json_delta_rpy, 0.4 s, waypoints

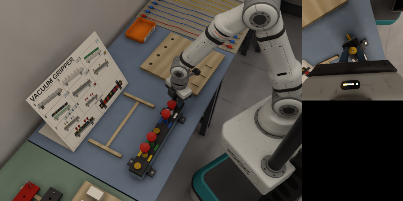R 364 268 77, 0 0 -100, -100 -9 0, 24. Base. Camera -238 788 1177, 49 -32 -81, -54 -84 0

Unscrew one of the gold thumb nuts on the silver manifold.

{"arm": {"position": {"x": -0.5, "y": -0.8, "z": 0.8}, "rotation": {"roll": 0.0, "pitch": 0.0, "yaw": 27.9}, "grip": 0.00}}
